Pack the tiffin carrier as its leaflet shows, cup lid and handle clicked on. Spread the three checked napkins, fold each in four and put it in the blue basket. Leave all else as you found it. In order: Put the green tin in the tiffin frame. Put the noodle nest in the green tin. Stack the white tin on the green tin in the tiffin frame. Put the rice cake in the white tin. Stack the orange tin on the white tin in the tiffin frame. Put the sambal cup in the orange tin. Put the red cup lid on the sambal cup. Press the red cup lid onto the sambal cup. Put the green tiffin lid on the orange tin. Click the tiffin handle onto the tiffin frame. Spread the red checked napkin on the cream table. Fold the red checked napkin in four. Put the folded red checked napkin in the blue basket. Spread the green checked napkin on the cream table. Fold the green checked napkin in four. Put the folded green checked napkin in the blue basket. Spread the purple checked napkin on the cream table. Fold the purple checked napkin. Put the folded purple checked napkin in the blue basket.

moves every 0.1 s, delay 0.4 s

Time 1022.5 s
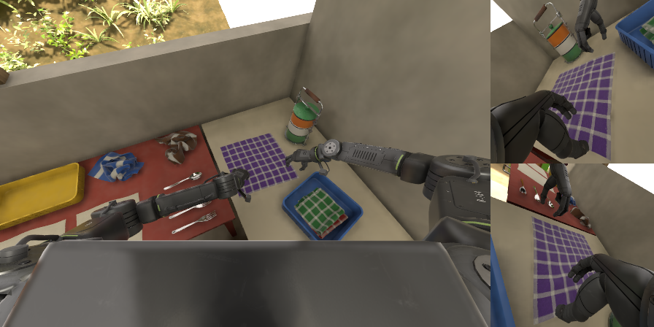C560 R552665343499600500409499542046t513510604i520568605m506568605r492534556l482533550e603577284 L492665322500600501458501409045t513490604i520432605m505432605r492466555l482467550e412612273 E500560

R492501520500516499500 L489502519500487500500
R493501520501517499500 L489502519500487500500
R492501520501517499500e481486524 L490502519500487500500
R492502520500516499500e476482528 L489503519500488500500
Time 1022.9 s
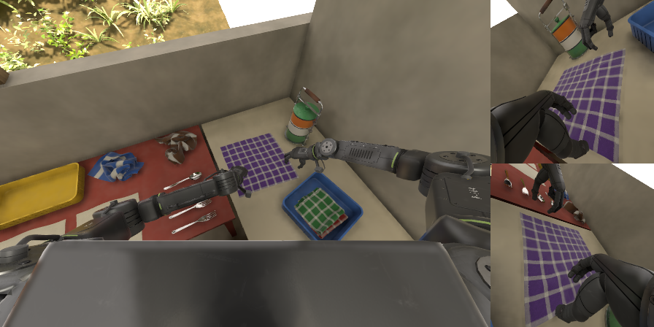C560 R550666348499600500416499554046t513510604i520568605m506568605r492534556l482533550e600576288 L490665327500600500468500405045t513490604i520432605m505432605r492466555l482467550e413612273 E500560

R491501520500516500500 L490502519500488500500
R492502520500516500500 L489503519500488500500
R493505522501516500500 L489506519500487500500
R495508523501516499500e455490528 L488510520501486500500
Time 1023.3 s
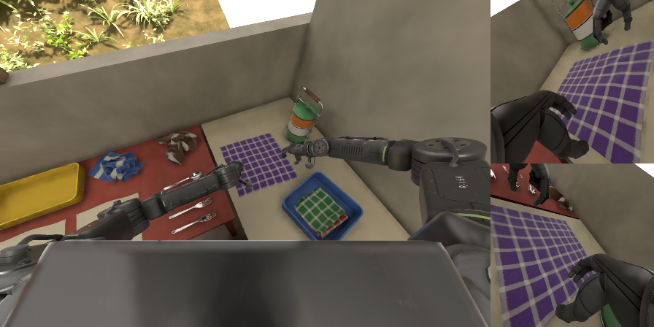C560 R547667355500600500428500569046t513510604i520568605m506568605r492534556l482533550e595572295 L486667334500600500482500402045t513490604i520432605m505432605r492466555l482467550e416613274 E500560

R495511524501516499500e461505519 L488513520501486500500
R494513524501516499500e466514512 L488515521501486500500
R494515523501517500500e469520507 L489515521501486500500
R494515521501516500500e471522504 L489514520501487500500
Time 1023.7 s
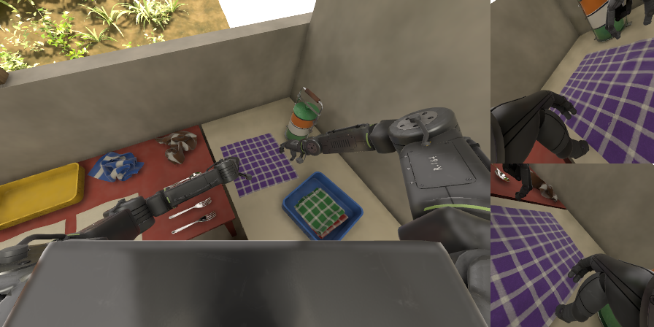C560 R545669362499600500442500581046t513510604i520568605m506568605r492534556l482533550e582565306 L483669340500600499497499400045t513490604i520432605m505432605r492466555l482467550e419614275 E500560

R495511514e479517502 L492509513500491500500
Re488510501 L495505506500495500500
R498501501500502499500 L498501501
R499499499
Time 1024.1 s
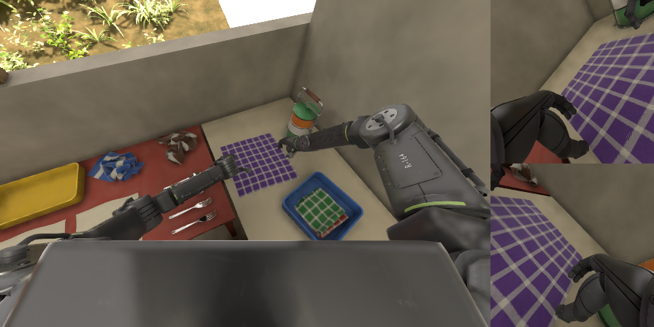C560 R543674371499600501460499592046t513510604i520568605m505568605r492534556l482533550e572570309 L479675348501600500514500401045t513490604i520432605m505432605r492466555l482467550e424614276 E500560

hold
R500499498500500500500
hold
hold
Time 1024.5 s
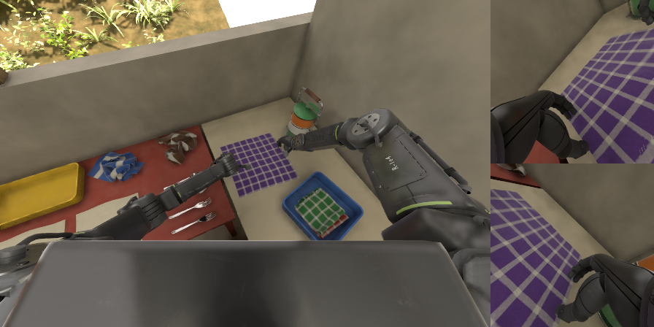C560 R543675373500600501462499593046t513510604i520568605m506568605r492534556l482533550e568572309 L478675349501600500517500401045t513490604i520432605m505432605r492466555l482467550e426614277 E500560

hold
hold
R500503499500499500500 L500503499
R500507500 L501507500
